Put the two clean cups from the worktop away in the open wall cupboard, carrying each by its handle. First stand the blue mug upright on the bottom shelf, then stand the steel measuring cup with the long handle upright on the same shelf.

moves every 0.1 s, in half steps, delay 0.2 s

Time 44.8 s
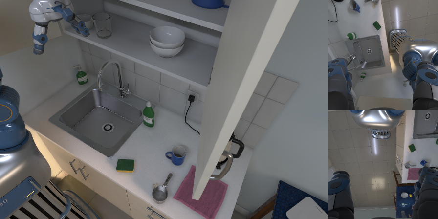C547 R394584321500600500561500579115t500428616i515570617m485570617e326565308 L430578392500600500439500421114t500572616i515429617m485429617e364562398

hold
R500502500 L500502500
R500512500e500512500 L500512500e500512500
R500524500e500526500 L498524501e500526500
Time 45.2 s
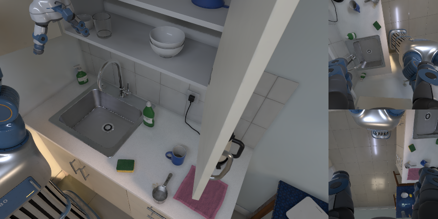C547 R394584321500600500561500579115t500428616i515570617m485570617e326565308 L430578392500600500439500421114t500572616i515429617m485429617e364562398

R498534501e500538500 L498534501e500538500
R498544501e497540499 L500544500e497540499
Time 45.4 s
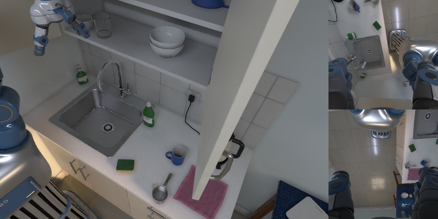C547 R394586321500600500561500579115t500428616i515570617m485570617e326565308 L430580392500600500439500421114t500572616i515429617m485429617e364563398

R500554500e494540496 L500554500e493540498
R500548500e497540497 L500548500e496540500
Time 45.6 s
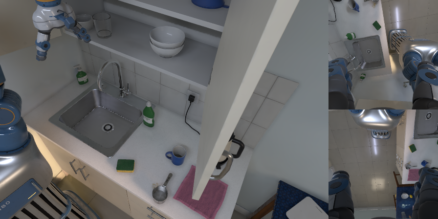C547 R394591321500600500561500579115t500428616i515570617m485570617e326572308 L430586392500600500439500421114t500572616i515429617m485429617e363569398

R498540501e500540500 L498540501e500540500
R500538500e501540502 L498538501e500540500
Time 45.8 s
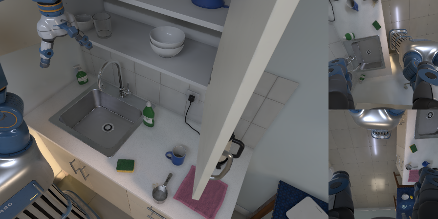C547 R394596321500600500561500579115t500428616i515570617m485570617e326574308 L430591392500600500439500421114t500572616i515429617m485429617e363571398

R500538500e501540502 L500536500e502540499
R500538500e500540500 L500538500e502540499
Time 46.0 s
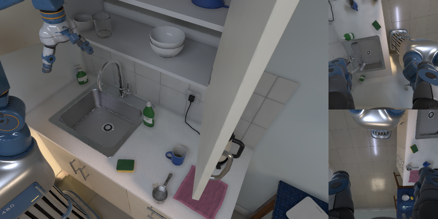C547 R394600321500600500561500579115t500428616i515570617m485570617e325578308 L430595392500600500439500421114t500572616i515429617m485429617e363576398

R500540500e500540500 L500542500e500540500
R498538501e500540500 L500538500e500540500
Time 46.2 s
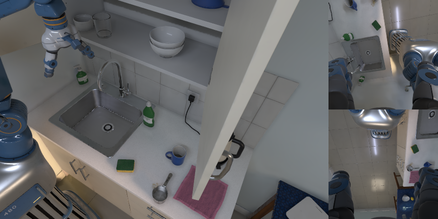C547 R394604321500600500561500579115t500428616i515570617m485570617e325582308 L430599392500600500439500421114t500572616i515429617m485429617e363580397

R498538501e500540500 L498536501e500540500
R500538500e500540500 L498538501e500540500
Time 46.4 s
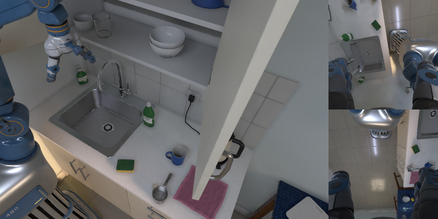C547 R394610321500600500561500579115t500428616i515570617m485570617e325589308 L431604392500600500439500421114t500572616i515429617m485429617e363587397

R500540500e500540500 L500542500e500540500
R500538500e500540500 L500538500e501540502
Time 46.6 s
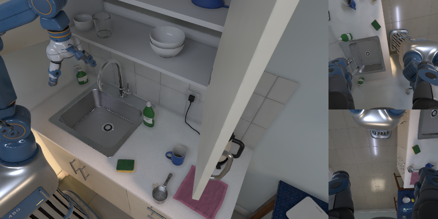C547 R394614321500600500561500579115t500428616i515570617m485570617e325593308 L430609392500600500439500421114t500572616i515429617m485429617e363591397

R500538500e500540500 L500538500e500540500
R498540501e500540500 L498538501e500540500
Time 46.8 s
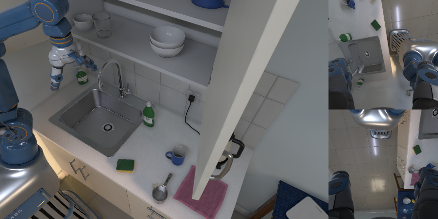C547 R394618321500600500561500579115t500428616i515570617m485570617e325596308 L430612392500600500439500421114t500572616i515429617m485429617e363593397

R498538501e503542501 L498536501e503542501
R500528500e508544503 L500528500e507542502
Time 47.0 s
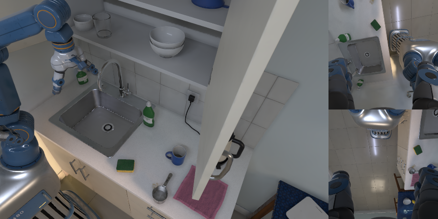C547 R394622321500600500561500579115t500428616i515570617m485570617e326600308 L430616392500600500439500421114t500572616i515429617m485429617e363598398

R500516500e508530503 L500518500e507530502
hold
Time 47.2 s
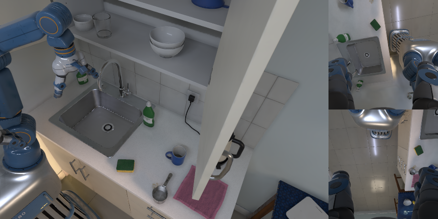C547 R394626321500600500561500579115t500428616i515570617m485570617e326604308 L430620392500600500439500421114t500572616i515429617m485429617e363602398

hold
R498502501
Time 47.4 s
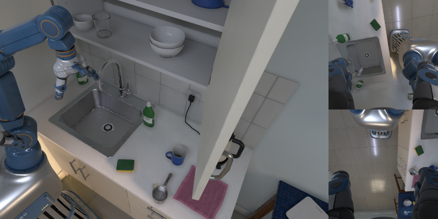C547 R394627321500600500561500579115t500428616i515570617m485570617e327609308 L430622392500600500439500421114t500572616i515429617m485429617e364606398

hold
hold
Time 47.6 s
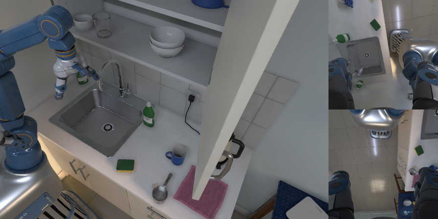C547 R394627321500600500561500579115t500428616i515570617m485570617e327608308 L430621392500600500439500421114t500572616i515429617m485429617e364606398

L506512504498498494500t500497500i500504500m500504500
L512526508496494489500t500491500i500510500m500510500
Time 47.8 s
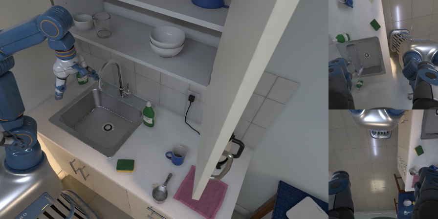C547 R394627321500600500561500579115t500428616i515570617m485570617e326608308 L430622392500600500439500421114t500572616i515429617m485429617e364606398

L518538512493492481500t500488500i500512500m500512500
L524548517492490475500t500489499i500511499m500511499
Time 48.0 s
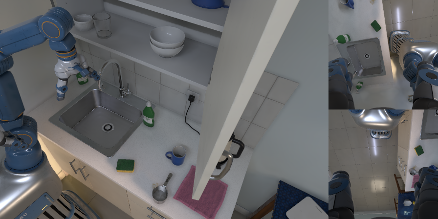C547 R394627321500600500561500579115t500428616i515570617m485570617e326608308 L431623392503600499440501420114t500570616i515432618m485432618e363606398

L527556520491488471500t500489499i500511499m500511499
L529560519490486469500t500489500i500511500m500511500
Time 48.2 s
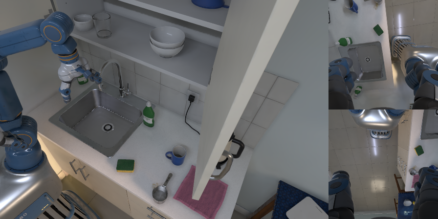C547 R394627321500600500561500579115t500428616i515570617m485570617e326608308 L434628394510599496443503418100t500563616i515440618m485440618e359606397

L531560520489486468500t500488500i500512500m500512500
L533560519489484468500t500488500i500512500m500512500
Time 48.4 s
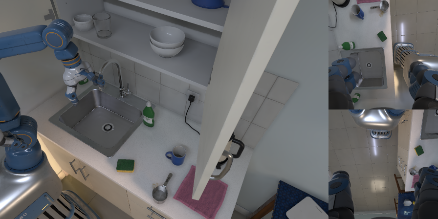C547 R394627321500600500561500579115t500428616i515570617m485570617e326608308 L437636396524597493449507414085t500555616i515447617m485447617e350606395

L533560519489484468500t500488500i500512500m500512500
L533558517492484469500t500488500i500512500m500512500
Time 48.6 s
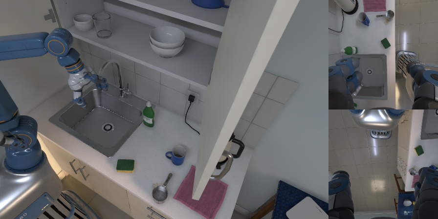C547 R394627321500600500561500579115t500428616i515570617m485570617e326608308 L441643399536593491455509411072t500549616i515454617m485454617e346606394

L534558517492484469500t500488500i500512500m500512500
L536558516490484469500t500488500i500512500m500512500
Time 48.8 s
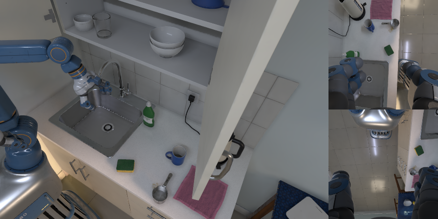C547 R394627321500600500561500579115t500428616i515570617m485570617e326608308 L444648400544589490460510409063t500544616i515458617m485458617e344606394

L538558515490484469500t500488500i500512500m500512500
L541558516492482469500t500487500i500512500m500512500
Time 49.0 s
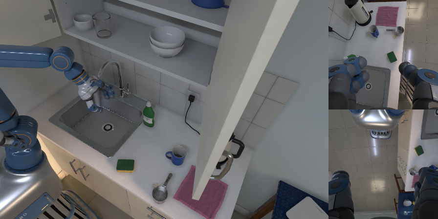C547 R394627321500600500561500579115t500428616i515570617m485570617e326608308 L448654402555583490466511406050t500537616i515465618m485465618e342607394

L544558515493480471500t500493500i500506500m500506500
L546558512493478471500t500495498i500505498m500505498
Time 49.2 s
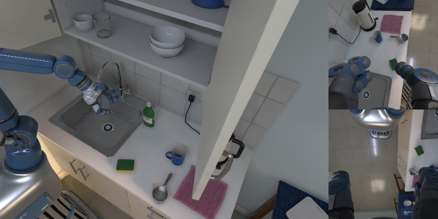C547 R394627321500600500561500579115t500428616i515570617m485570617e326608308 L452661404564576491474511404037t500530616i515471618m485471618e341607395

L549558511494478472500t500497500i500503500m500503500
L551556510494476474500t500497499i500502499m500502499
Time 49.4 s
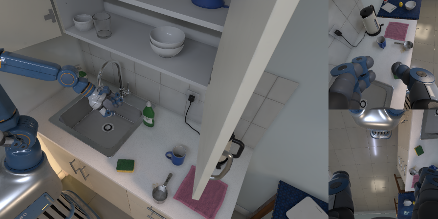C547 R394627321500600500561500579115t500428616i515570617m485570617e326608308 L457667405573569495483511402028t500525616i515475618m485475618e343607397

L559556507495474476500t500492497i500506498m500506498
L563554503496472478500t500499500i500502500m500502500
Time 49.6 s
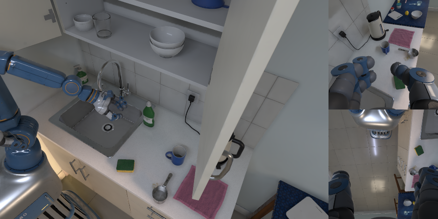C547 R394627321500600500561500579115t500428616i515570617m485570617e326608308 L463675407581559501495510401024t500523616i515477617m485477617e351607401

L568554497497470482500t500499500i500501500m500501500
L572554493498468484500t500495497i500505498m500505498
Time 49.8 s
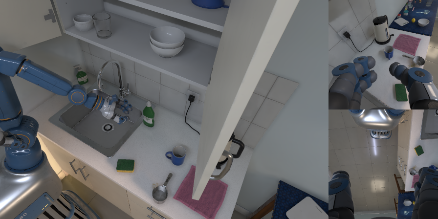C547 R394627321500600500561500579115t500428616i515570617m485570617e326608308 L468679407584554507503508400019t500520614i515479616m485479616e356606402

L576558492499466487500t500501500i500499500m500499500
L577562489501466491500t500497499i500503499m500503499
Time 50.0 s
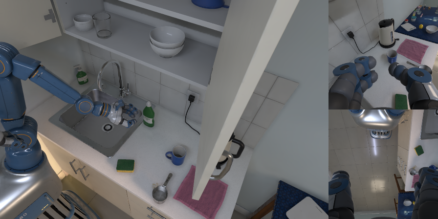C547 R394627321500600500561500579115t500428616i515570617m485570617e326608308 L478686407586548519518506402018t500520614i515480616m485480616e374609404

L576566485500466494500t500494497i500506498m500506498e638568523
L574572480500464496500t500491496i500508497m500508497e634580503
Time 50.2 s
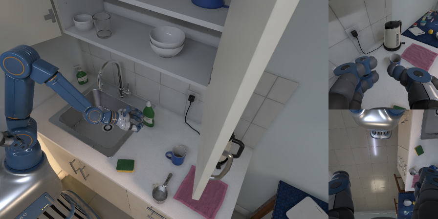C547 R394627321500600500561500579115t500428616i515570617m485570617e326608308 L486693406584545530531506405016t500519614i515480616m485480616e388615409

L570576475502464495500t500503503i500498502m500498502
L564582477502466495500t500504503i500497502m500497502
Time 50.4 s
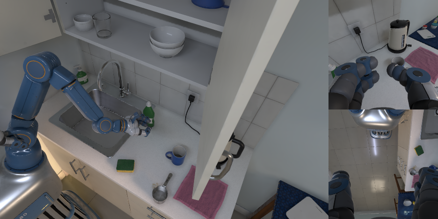C547 R394627321500600500561500579115t500428616i515570617m485570617e326608308 L492699405581544538540505409010t500516613i515483615m485483615e396618410

L557586480502466495500t500507504i500495503m500495503
L550590480502464495500
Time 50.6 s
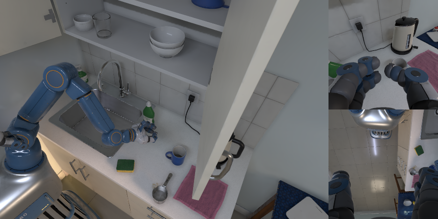C547 R394627321500600500561500579115t500428616i515570617m485570617e326609308 L499707402576542550553505415008t500515613i515484615m485484615e410628409

L541594478502464495500t500503501
L532598479500466496500
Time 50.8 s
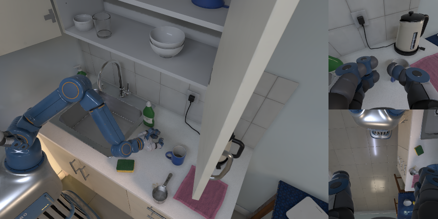C547 R394627321500600500561500579115t500428616i515570617m485570617e326609308 L507720400567540562566505425015t500519615i515481617m485481617e427645403

L524600480500466494500
L516600481502466493500
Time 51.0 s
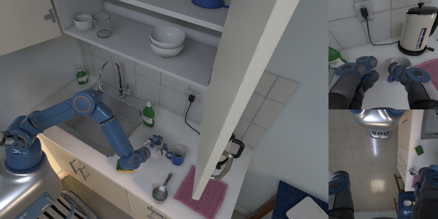C547 R394627321500600500561500579115t500428616i515570617m485570617e326609308 L510728398561539569573505432017t500520616i515481617m485481617e431651400

L508594482500470494500
L503582486500474494500
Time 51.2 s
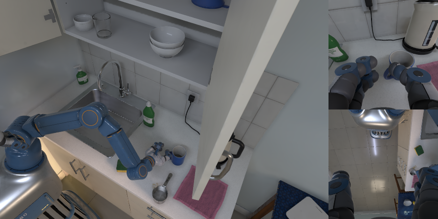C547 R394627321500600500561500579115t500428616i515570617m485570617e326609308 L512739396552538576582503443017t500521616i515481617m485481617e437664393

L499558492500482496500
L498536494501488497500
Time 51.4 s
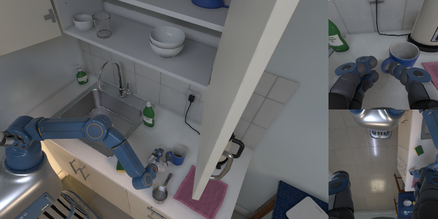C547 R394627321500600500561500579115t500428616i515570617m485570617e326609308 L513749394544537582588502452017t500521616i515481617m485481617e440677387

L499516498499494498500
hold
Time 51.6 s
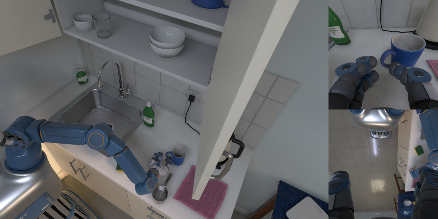C547 R394627321500600500561500579115t500428616i515570617m485570617e326609308 L513754393539536585591501458017t500521616i515481617m485481617e441686382

L498500501
hold
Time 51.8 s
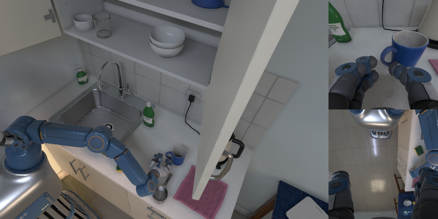C547 R394627321500600500561500579115t500428616i515570617m485570617e326609308 L513756393538536585591500460017t500521616i515481617m485481617e441689381

L501500502
L506506509
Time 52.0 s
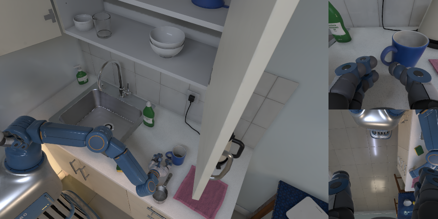C547 R394627321500600500561500579115t500428616i515570617m485570617e326609308 L512756393538536585591500459017t500521616i515481617m485481617e441689381

L509514518
L511514528
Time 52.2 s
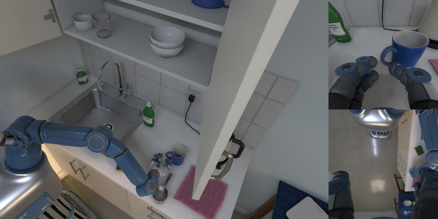C547 R394627321500600500561500579115t500428616i515570617m485570617e326609308 L513756393538536585591500459017t500521616i515481617m485481617e441689381

L511512532
L507508529500498500500
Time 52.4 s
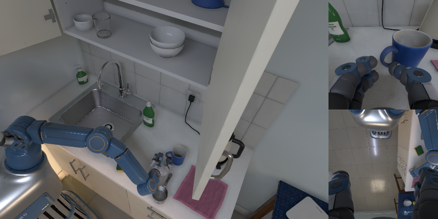C547 R394627321500600500561500579115t500428616i515570617m485570617e326609308 L514758396538536585591500459017t500521616i515481617m485481617e441692382

L503504525
L502500521
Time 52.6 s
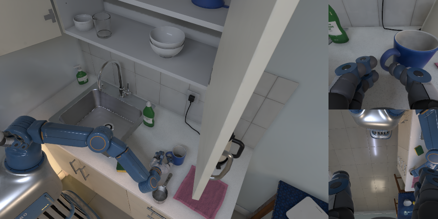C547 R394627321500600500561500579115t500428616i515570617m485570617e326609308 L515759400538536585592500460017t500521616i515481617m485481617e441693383

L502500516
L502500510
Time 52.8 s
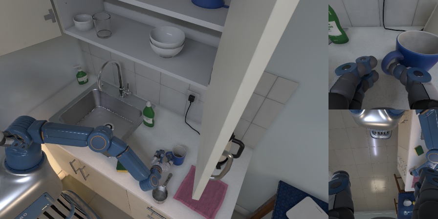C547 R394627321500600500561500579115t500428616i515570617m485570617e326609308 L516759402537536586592500460017t500521616i515481617m485481617e441693384

hold
hold
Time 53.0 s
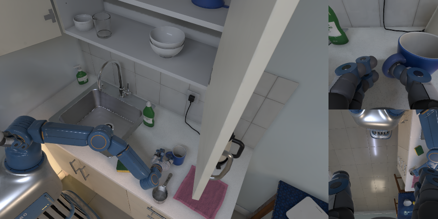C547 R394627321500600500561500579115t500428616i515570617m485570617e326609308 L516760403537536586592500460017t500521616i515481617m485481617e441693385

Lt500498500i500503500m500503500
Lt500495500i500505500m500505500
Li500505500m500505500
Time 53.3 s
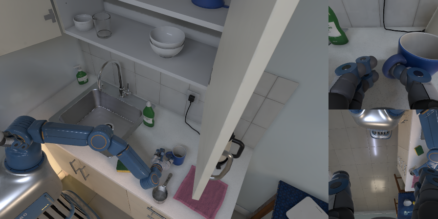C547 R394627321500600500561500579115t500428616i515570617m485570617e326609308 L516760403537536586592500460017t500521616i515481617m485481617e441693385

Lt500501500i500506500m500506500
Lt500502500i500507503m500507503
